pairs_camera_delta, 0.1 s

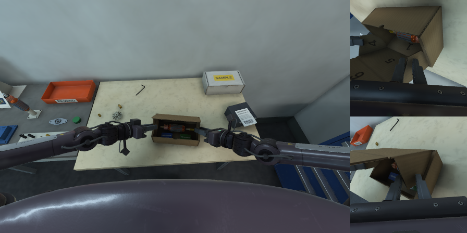R 116 63 665, -61 -18 77, 79 -7 61, 28. L -105 48 674, 70 -9 71, -71 -18 68, 15. Base. Head 0 58. Camera 1504, 0 -53 -85

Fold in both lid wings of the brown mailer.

R: position x=+2 y=+1 z=-2 rotation rx=+0.4 ry=-0.7 rz=-0.2 grip=+40 | L: position x=-1 y=+0 z=+3 rotation rx=+0.2 ry=+0.6 rz=-0.1 grip=-5 | base forward=+0 left=+0 turn_left=+0.0 | head pan=-0.1 tilt=+0.0
